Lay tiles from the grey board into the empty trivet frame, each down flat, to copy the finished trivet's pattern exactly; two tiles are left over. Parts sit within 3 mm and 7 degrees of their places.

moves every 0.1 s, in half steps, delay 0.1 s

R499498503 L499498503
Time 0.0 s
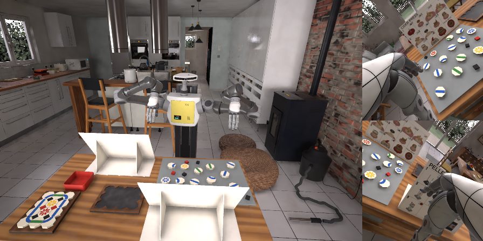C522 R453623564500600500482500402104t509490633i525612635m507613635r489613631e380599618 L581624541500600500518500598104t509510633i525388635m506387635r489387631e644624611

R499496503 L499496503
R499490503e499494498 L499490503e498494496
R497482503e499486498 L499482503e498486496
R497476503e500478500 L497474503e498478496
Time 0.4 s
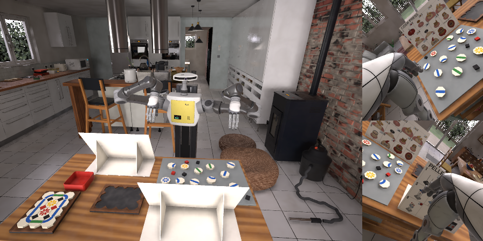C522 R453621564500600500482500402104t509490633i525612635m507613635r489613631e380597618 L581622541500600500518500598104t509510633i525388635m506387635r489387631e644622611

R497470503e500472500 L497466503e498472495
R499460503e501464497 L499458503e498464495
R499452503e501458497 L499452503e498458496
R499448503e502456499 L499448503e498454495
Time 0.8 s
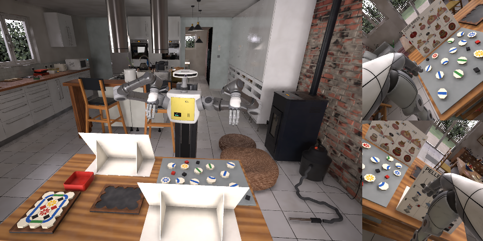C522 R453613564500600500482500402104t509490633i525612635m507613635r489613631e380589618 L581614541500600500518500598104t509510633i525388635m506387635r489387631e643614611

R497448503e502456499 L497446503e494456492
R497450503e502458499 L497450503e495458493
R499458503e501462497 L499458503e498464495
R499460503e499464498 L500460504e498464496
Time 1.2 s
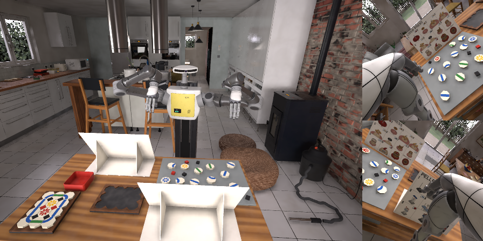C522 R453603564500600500482500402104t509490633i525612635m507613635r489613631e381580618 L581604541500600500518500598104t509510633i525388635m506387635r489387631e643605610

R499458503e499462498 L499458503e498462496
R497456503e500460500 L499454503e498460495
R497458503e499462498 L497456503e498462495
R497458503e499460498 L498456505e498460496
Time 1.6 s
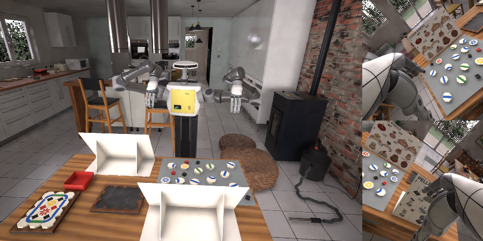C522 R453594564500600500482500402104t509490633i525612635m507613635r489613631e380571618 L581595541500600500518500598104t509510633i525388635m506387635r489387631e643596610

R499456503e501458497 L497454503e498458496
R499452503e502458499 L499452503e498456495
R499458503e501462497 L499458503e498462495
R497458503e499462498 L499458503e498462495
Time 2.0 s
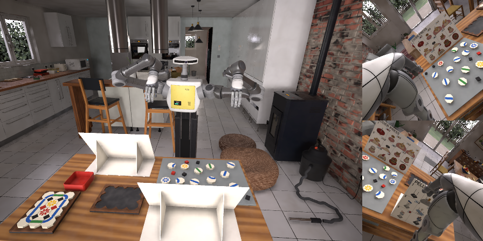C522 R453584564500600500482500402104t509490633i525612635m507613635r489613631e381562618 L581586541500600500518500598104t509510633i525388635m506387635r489387631e643586610

R497454503e499458498 L497454503e498458495
R497452503e500456500 L497450503e498456495
R500456504e502460499 L498454505e498460495
R500462504e501466497 L500462504e498466496
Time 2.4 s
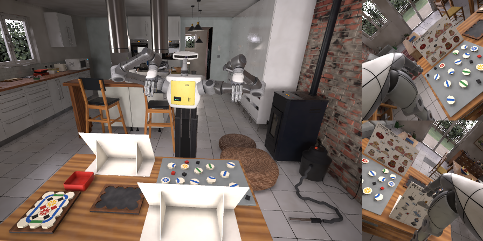C522 R453575564500600500482500402104t509490633i525612635m507613635r489613631e381552618 L581576541500600500518500598104t509510633i525388635m506387635r489387631e643577610

R499462503e501466497 L499460503e498464495
R496460502e499464498 L499458503e498462495
R497458503e499462498 L497458503e498462495
R498458505e499460498 L497458503e498460496
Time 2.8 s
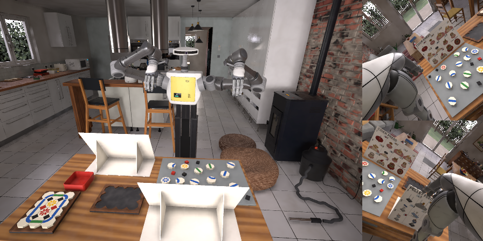C522 R453567563500600500482500402104t509490633i525612635m507613635r489613631e380544618 L581568541500600500518500598104t509510633i525388635m506387635r489387631e643569610

R497454503e502458499 L497452503e498458495
R497456503e502460499 L500454504e498460495
R499460503e501464497 L500458504e498464495
R499460503e501462497 L499460503e498464495
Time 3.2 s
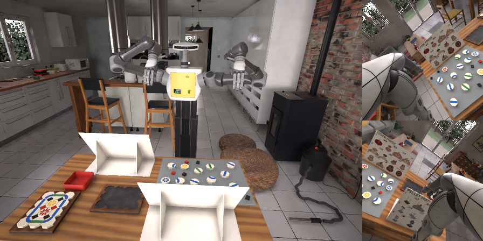C522 R453558564500600500482500402104t509490633i525612635m507613635r489613631e380535618 L581559541500600500518500598104t509510633i525388635m506387635r489387631e643560610

R499458503e501460497 L497458503e498462495
R497454503e499458498 L497454503e498458495
R498454505e499458498 L497454503e498458495
R498458505e499460498 L497458503e498460496
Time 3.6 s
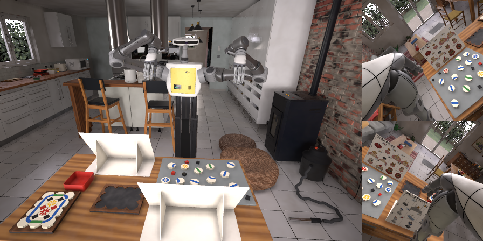C522 R453548564500600500482500402104t509490633i525612635m507613635r489613631e380525618 L581550541500600500518500598104t509510633i525388635m506387635r489387631e643550610

R497468503e499466498 L498466505e499466498
R496476502e499476498 L500474504e499476498
R499484503e501488497 L499484503e498486496
R499490503
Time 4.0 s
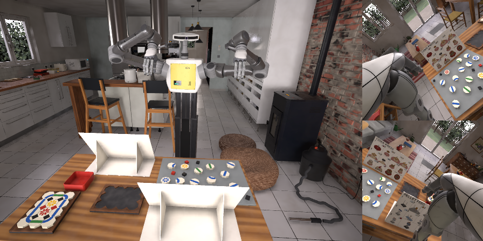C522 R453543564500600500482500402104t509490633i525612635m507613635r489613631e380519618 L581544541500600500518500598104t509510633i525388635m506387635r489387631e644544611

L497494503
hold
hold
hold
B501500498
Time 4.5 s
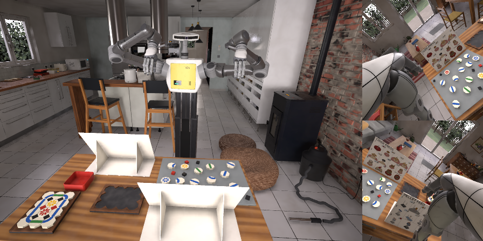C522 R453543563500600500482500402104t509490633i525612635m507613635r489613631e380519618 L581544541500600500518500598104t509510633i525388635m506387635r489387631e644544611

B505500491
B511501480
B518502468
B524502457
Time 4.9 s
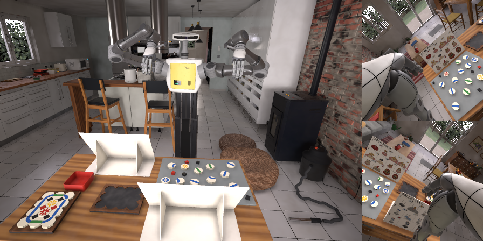C522 R448542564500600500478500402104t509490633i525612635m507613635r489613631e376519620 L575544536500600500522500597104t509510633i525388635m506387635r489387631e638544599

B530502447
B535502439
B539502431
B542501426
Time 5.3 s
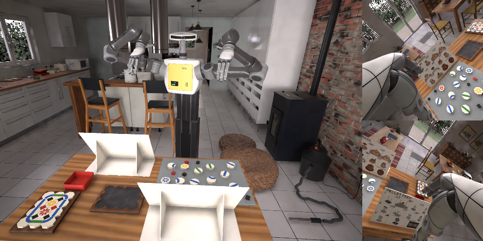C522 R425543561500600500462500407104t509490633i525612635m507613635r489613631e363519631 L545544513500600500538500592104t509510633i525388635m506387635r489387631e617544563

B543501423
B544501421
B544502421
B542502425
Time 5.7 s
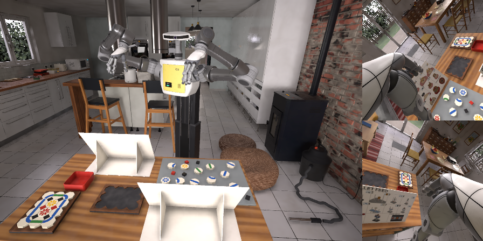C522 R393543565500600500442500419104t509490633i525612635m507613635r489613631e348519648 L499544491500600500558500581104t509510633i525388635m506387635r489387631e580544523

R502498505 B539502429
B536501436
B531502444
B526502454
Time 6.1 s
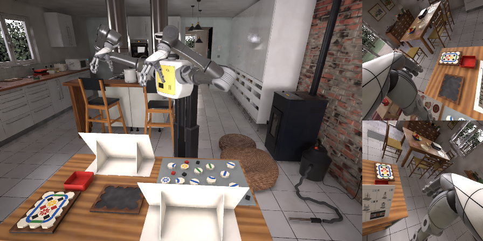C522 R366543575500600500427500432104t509490633i525612635m507613635r489613631e340519664 L455544481500600500574500568104t509510633i525388635m506387635r489387631e544544497

B520501464
B513501476
B506501488
hold
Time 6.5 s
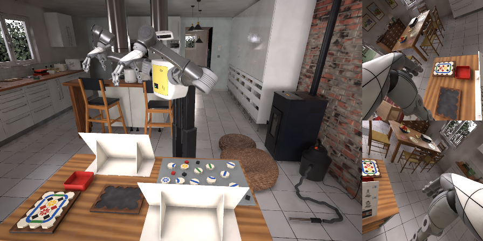C522 R355543582500600500420500439104t509490633i525612635m507613635r489613631e338519671 L434544479501600500580499560104t509510633i525388635m506387635r489387631e528544489

hold
hold
hold
hold
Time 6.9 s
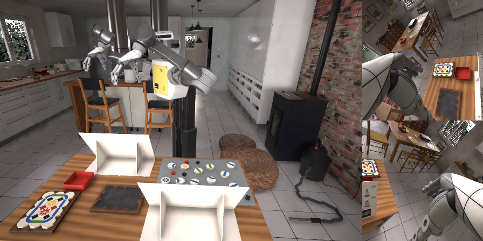C522 R356543582500600500420500439104t509490633i525612635m507613635r489613631e338519671 L435544480500600500580500560104t509510633i525388635m506387635r489387631e528544488

hold
hold
L504496505
hold
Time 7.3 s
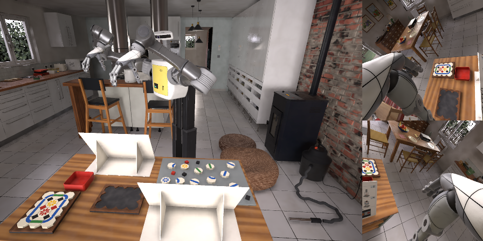C522 R355543582500600500420500439104t509490633i525612635m507613635r489613631e338519671 L434544479500600500580500560104t509510633i525388635m506387635r489387631e528544488

hold
Li499500500m500503500
Li497500500m499521497r499514501
Li494500500m499551481r499542493
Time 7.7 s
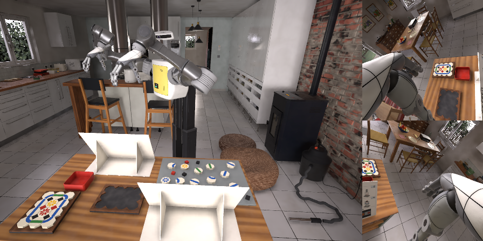C522 R355543582500600500420500439104t509490633i525612635m507613635r489613631e338519671 L434544479500600500580500560104t509510633i524387635m506390635r489387631e528544488

Li493500500m500558455r500564464
Lm501538452r501549446
Lm501513468r502523455
Lm501501489
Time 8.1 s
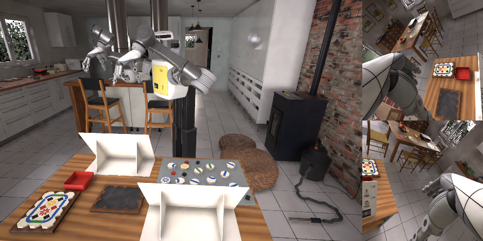C522 R355543582500600500420500439104t509490633i525612635m507613635r489613631e338519671 L434544479500600500580500560073t509510633i517389635m506452587r488455586e528544488

Lm500500496r501501493
Lt500497500i499501500r500500495
L507514501t501494501i500504501
L516538497t502492500i500507500
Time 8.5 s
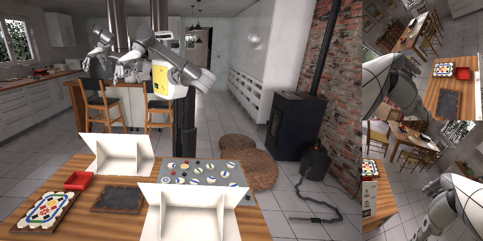C522 R355543582500600500420500439104t509490633i525612635m507613635r489613631e338519671 L434544479500600500580500560070t509508633i516392635m506453580r489457572e529544489

L527562492500502500500t502491500i500507499
L535580489t502490500i500507499
Re499502498 L538592488500504500500t502490500i500507499e555556522
L540598487t502489500i500509500e547570523
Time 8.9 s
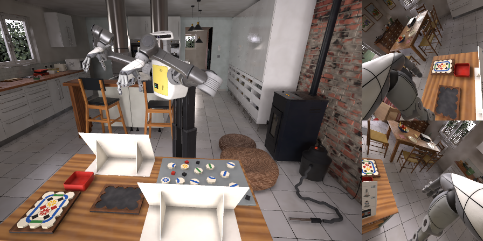C522 R355543582500600500420500439104t509490633i525612635m507613635r489613631e338519671 L440559476500600500581500559053t511496634i516402635m506453580r489457571e541552493

L538600488498502501500t501495500i500506500
L538600488498502501500t501496500i500506500
L538600488499502498500t500494500i500507500
L538600488499502498500t500501500i500501500
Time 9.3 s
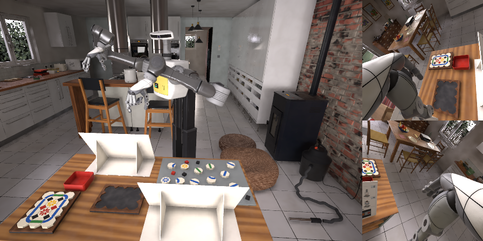C522 R355543582500600500420500439104t509490633i525612635m507613635r489613631e338519671 L448581473499600500582501558040t512488634i517411635m506453580r489457571e551569500

L538600488499504498500t500501500i500499500
L538598488t500501500
L537598486498502501500
L537598486498502501500
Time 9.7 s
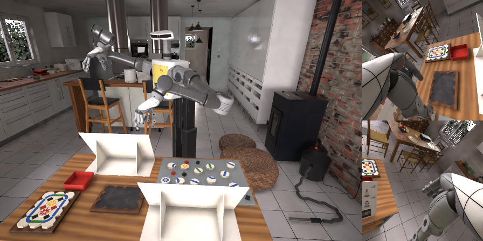C522 R355543582500600500420500439104t509490633i525612635m507613635r489613631e338519671 L456603469499600500583501556039t512487634i517411635m506453580r489457571e559583509

L538600488
L538598488499502498500
L536598488
L536598487498502501500e511550539
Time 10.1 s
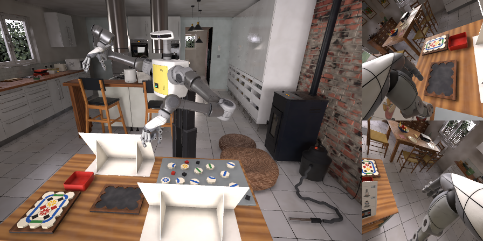C522 R355543582500600500420500439104t509490633i525612635m507613635r489613631e338519671 L464625465499600500584501554039t512487634i516411635m506453580r489457571e564593518

L536600487498504501500e508548538
L538600488
L537598486498502501500
L536600488
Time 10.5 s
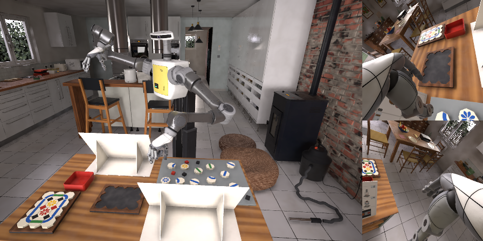C522 R355543582500600500420500439104t509490633i525612635m507613635r489613631e338519671 L472647462499600500585501552039t512487634i516411635m506453580r489457571e566601526

L534596487498502501500
L532594488
L527584492
L522572495
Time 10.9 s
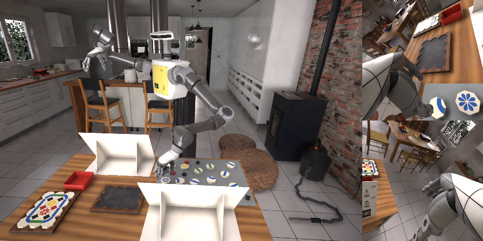C522 R355543582500600500420500439104t509490633i525612635m507613635r489613631e338519671 L479668458499600500586501551039t512487634i516411635m506453580r489457571e565607531

L515554495498502501500
L508538499
L504520500
hold
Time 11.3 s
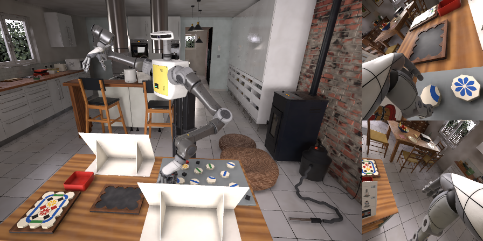C522 R355543582500600500420500439104t509490633i525612635m507613635r489613631e338519671 L482679457498600499586502550039t512487634i516411635m506453580r489457571e563610532

hold
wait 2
L500496504
L501494506
hold
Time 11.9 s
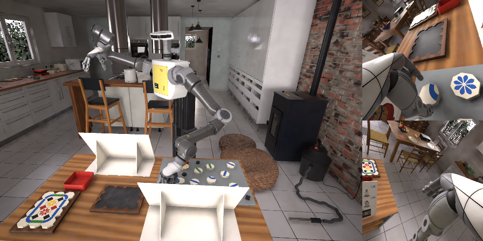C522 R355543582500600500420500439104t509490633i525612635m507613635r489613631e338519671 L482679457498600499586502550039t512487634i517411635m506453580r489457571e564610532

hold
L501510502
L500522500
L501524502
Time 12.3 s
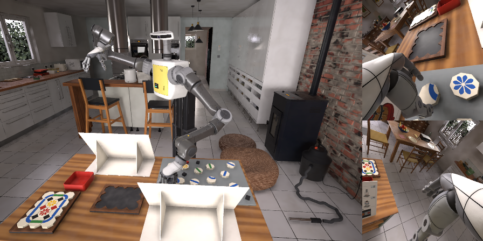C522 R355543582500600500420500439104t509490633i525612635m507613635r489613631e338519671 L482681457498600499586502550039t512487634i516411635m506453580r489457571e563611532

L501518502
L501508502499500498500
hold
hold
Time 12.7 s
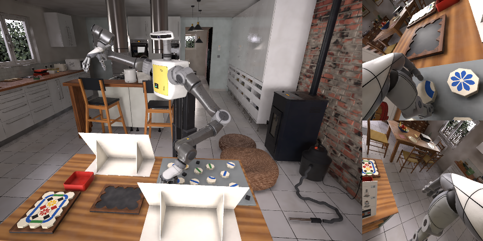C522 R355543582500600500420500439104t509490633i525612635m507613635r489613631e338519671 L482684457499600499586502550039t512487634i516411635m506453580r489457571e562612532

Li500502500
Lt501496500i500505500
Lt501493500i500508500
Lt502491500i500510500
Lt501492500i499505500
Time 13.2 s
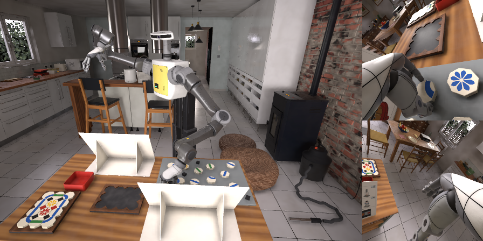C522 R355543582500600500420500439104t509490633i525612635m507613635r489613631e338519671 L482684457499600499586502550032t513483634i516417635m506453580r489457571e562612532

Lt499500500i500503500
Lt500496499i501507499m500500497r500500497
Lt499495499i501508499
L500494504t500491499i501510499m500500497r500500497
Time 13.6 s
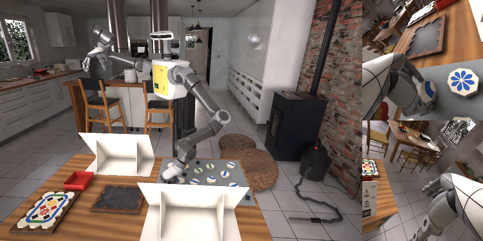C522 R355543582500600500420500439104t509490633i525612635m507613635r489613631e338519671 L482684457499600499586501550031t513483634i516418635m506453578r489457570e562612532

L500480504t500491499m500500497r500500497
L495464502t500491499m500500497r500500497
L467456499497494499500t500491499m500500497r500500497
L434458494497490497500t500491499m500500497r500499497e455534491
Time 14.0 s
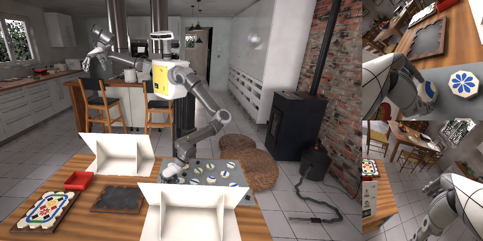C522 R355543582500600500420500439104t509490633i525612635m507613635r489613631e338519671 L481680457499600498586501551031t513483634i516419636m506453574r489457566e562612532

L409470485494488496500t500490499m500500497r500499497
L399482474494486496500t500490499m500500497r500499497
R499500503 L401492463492484497500t500490499m501500497r500499498
L407496451491484495500t500491499m501499497
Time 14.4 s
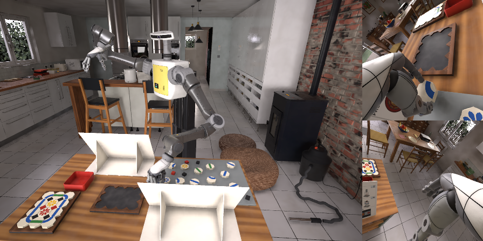C522 R355543582500600500420500439104t509490633i525612635m507613635r489613631e338519671 L462675453502600495581501559031t513483634i517419636m507453570r489456562e544621527

L417498440491484495500t500491499m500499498r500498499
L427500434491486495500t500491499
L444506437494488496500t500491499
L458508444494490496500t500491499
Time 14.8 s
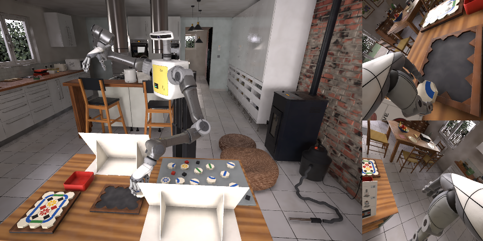C522 R355543582500600500420500439104t509490633i525612635m507613635r489613631e338519671 L445675439506599491574502567031t513483634i517419636m507452568r489454561e522624520

L474514461495492498500t500491499
L486516478t500491499
L496510491496498500500t500491499
Lt500491499
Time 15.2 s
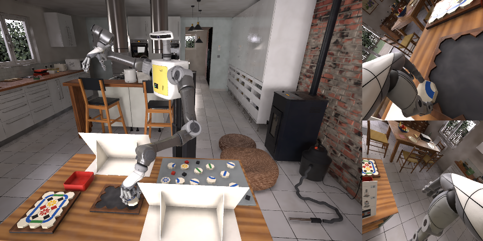C522 R355543582500600500420500439104t509490633i525612635m507613635r489613631e338519671 L439679431508599489571502571031t513483634i517419636m507452568r489454561e514624518

L502498504t500491499
Lt500491499
Lt500491499
L501502502t500491499
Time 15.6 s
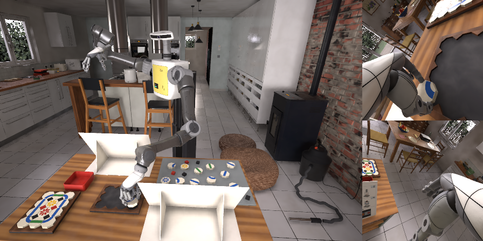C522 R355543582500600500420500439104t509490633i525612635m507613635r489613631e338519671 L439679431508599488570503571031t513483634i517419636m507452568r489454561e514624518

L502506504503500501500t500491499
L500510504t500491499
L502512504t500491499
L502512504t500491499
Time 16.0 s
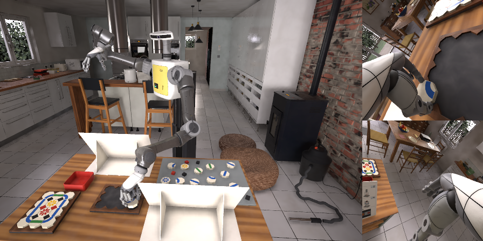C522 R355543582500600500420500439104t509490633i525612635m507613635r489613631e338519671 L439681431508599490570502571031t513483634i517419636m507452568r489454561e513624518

L501508502t500491499
L499502503t500491499
Lt500491499
Lt500491499
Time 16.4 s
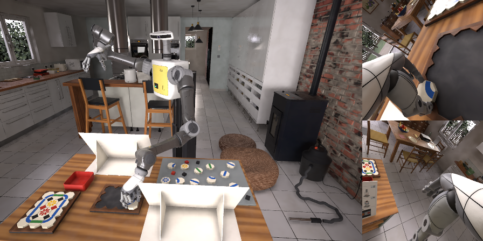C522 R355543582500600500420500439104t509490633i525612635m507613635r489613631e338519671 L439683431508599489570502571031t513483634i517419636m507452568r489454561e513624518

Lt500491499
Lt500493499i500507499
Lt500498500i500502500
Lt500501500i500499500
hold
Lt500501500i500499500
